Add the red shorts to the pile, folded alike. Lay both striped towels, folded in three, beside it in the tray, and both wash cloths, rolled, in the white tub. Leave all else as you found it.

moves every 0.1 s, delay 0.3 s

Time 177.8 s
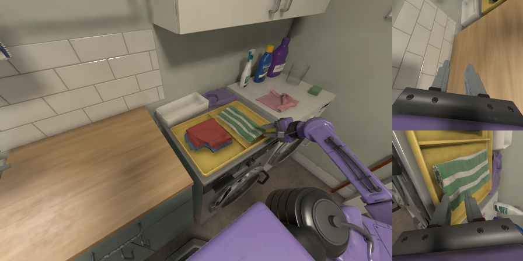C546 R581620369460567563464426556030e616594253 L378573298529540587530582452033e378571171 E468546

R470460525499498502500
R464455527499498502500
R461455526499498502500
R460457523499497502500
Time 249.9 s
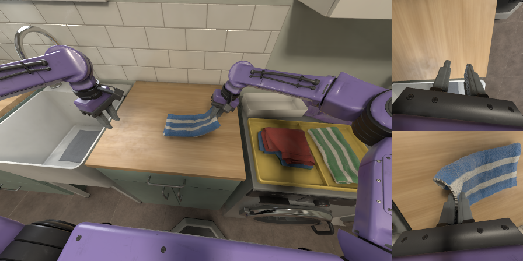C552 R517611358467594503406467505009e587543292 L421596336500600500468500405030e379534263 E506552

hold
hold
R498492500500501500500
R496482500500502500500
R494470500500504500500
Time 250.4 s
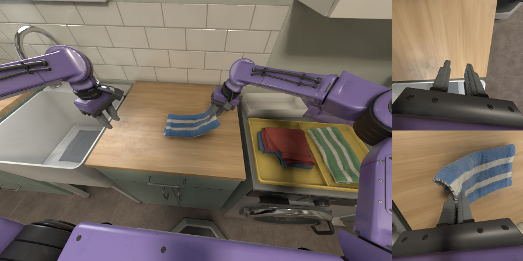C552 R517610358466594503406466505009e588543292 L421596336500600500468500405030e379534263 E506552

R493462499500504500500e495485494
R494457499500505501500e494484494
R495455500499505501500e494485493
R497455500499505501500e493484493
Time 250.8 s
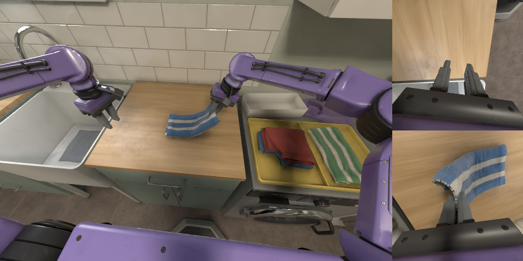C552 R515602358466594504406466508009e586539291 L421596336500600500468500405030e379534263 E506552

R498457500499506501500e493484493
R499459500500507500500e494484493
R501459500500508501500
R507457500500513501500
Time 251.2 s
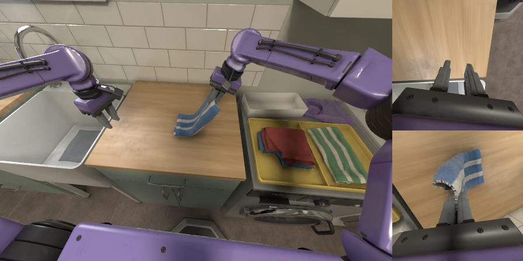C552 R514587358466594505407466513009e584533288 L421596336500600500468500405030e379534263 E506552

R515457499500517502500
R526456498500521502500
R536456497500522502500
R544460496500523501500e521484473
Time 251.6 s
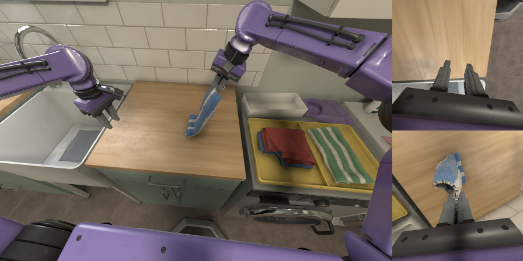C552 R516574358466594510410465525009e583528285 L421596336500600500468500405030e379534263 E506552

R550465496500523501500e523488473
R551474496500522501500e525492473
R552483497501522502500e525494473
R554490497501521501500e526497474
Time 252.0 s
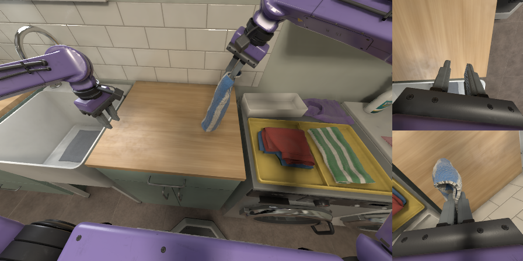C552 R529560357468593519420463547009e590522276 L421596336500600500468500405030e379534264 E506552

R557494498501521501500e526499474
R561496498501521501500e526501474
R565497498501521501500e526504474
R568498497501521501500e525506475
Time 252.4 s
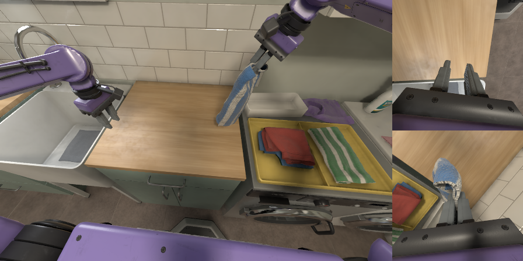C552 R549555356473592528436461566009e598521267 L421596336500600500468500405030e379534263 E506552

R570497498501521501500e524508476
R571498498502521501500e521508477
R572498499502521501500e519509480
R571499499502521501500e517509482
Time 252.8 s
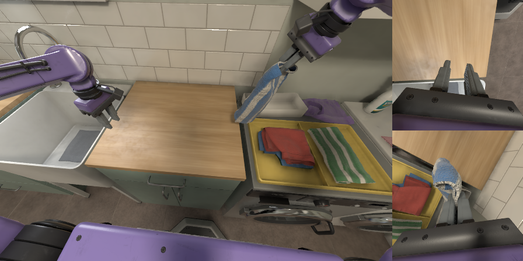C552 R571554356479591535454459578009e607522259 L421596336500600500468500405030e379534263 E506552

R569499499501521501500e514508486
R566499500501519501500e512508489
R563500501501517500500e509508493
R560501501501514500500
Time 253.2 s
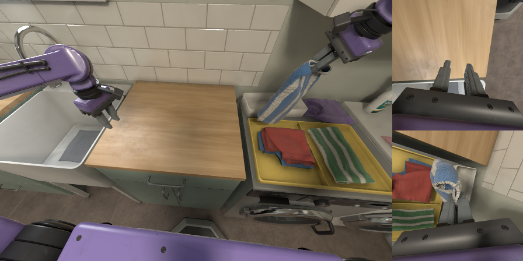C552 R592554355486590541471457585009e613525253 L421596336500600500468500405030e379534263 E506552

R558502501501512500500
R557504501501510500500
R556506502502509500500
R555508502501509500500e506511504
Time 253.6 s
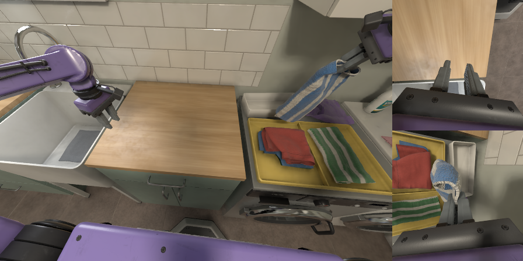C552 R615554356493590544487456589009e616528251 L421596336500600500468500405030e379534263 E506552

R554509502501509500500e506512505
R552510502501509500500
R551512502501509500500
R551513502501509500500
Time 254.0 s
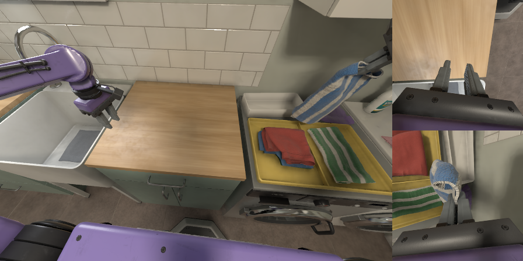C552 R631557356497589545495455589009e618531252 L421596336500600500468500405030e379534263 E506552

R549513502502509500500
R542511502502508499500
R532509501501506499500
R519505501
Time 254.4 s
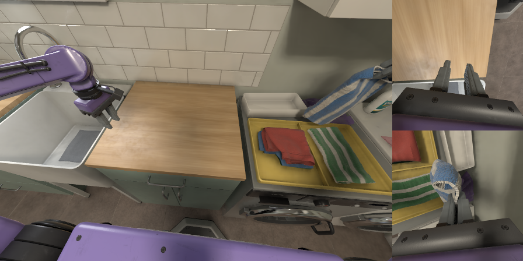C552 R650561357501589546505454588009e618534256 L421596336500600500468500405030e379534263 E506552

R509502501500502500500
hold
hold
hold
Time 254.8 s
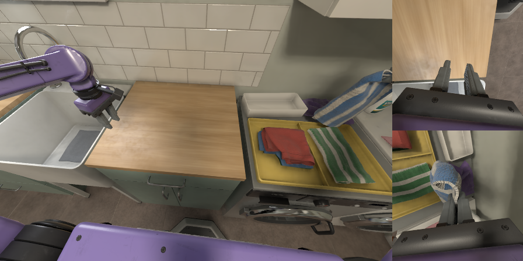C552 R656563357504588547507453588009e618536259 L421596336500600500468500405030e379534263 E506552

R500500499501501500500
hold
E487497
E459491
